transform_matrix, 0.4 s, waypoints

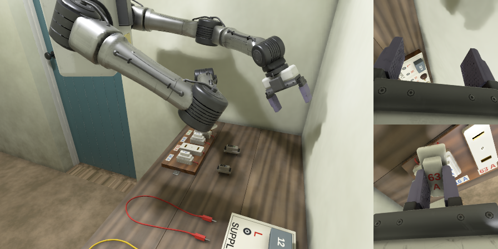R 396 -4 134, 10 -8 -99, -71 -71 -1, 21. L 641 -188 287, 46 -33 -82, 64 -52 56, 86. Base. Camera 324 -851 570, -1 88 -48, 100 1 -1
right matrix: 0.700 -0.708 0.099 0.396 -0.703 -0.706 -0.082 -0.004 0.128 -0.012 -0.992 0.134; gripper: 0.021
left matrix: 0.616 0.638 0.462 0.641 0.787 -0.525 -0.325 -0.188 0.035 0.564 -0.825 0.287; gripper: 0.086
base: 0.000 0.000 0.000

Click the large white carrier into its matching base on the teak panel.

right matrix: 0.896 -0.425 0.126 0.330 -0.421 -0.905 -0.057 -0.060 0.138 -0.002 -0.990 0.124; gripper: 0.001
left matrix: 0.616 0.638 0.462 0.641 0.787 -0.525 -0.325 -0.188 0.036 0.564 -0.825 0.287
